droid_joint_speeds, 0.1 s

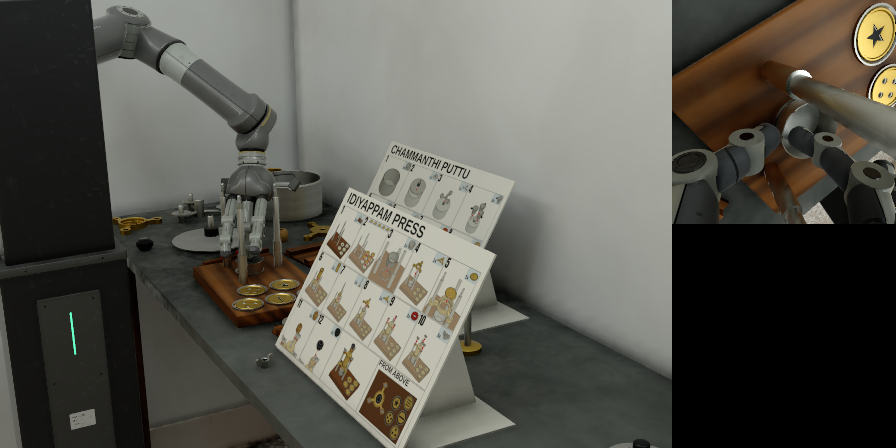R joints 39 82 -66 119 57 63 51, -61 -392 843, -31 18 -93, -76 53 36, 6, tips 0 -16 176, 30 108 171, 0 14 178, -30 94 176. Torso joints 844. Base. Camera -1766 257 1437, 86 -43 -29, -45 -89 -3

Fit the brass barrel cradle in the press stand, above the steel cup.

[0.00, 0.00, 0.00, 0.00, 0.00, 0.00, 0.00, 0.90, 0.000, 0.000, 0.000, 0.000, 0.010, -0.006, 0.000, 0.000, 0.000, 0.000, 0.047, -0.030, 0.000, 0.000, 0.000, 0.00]
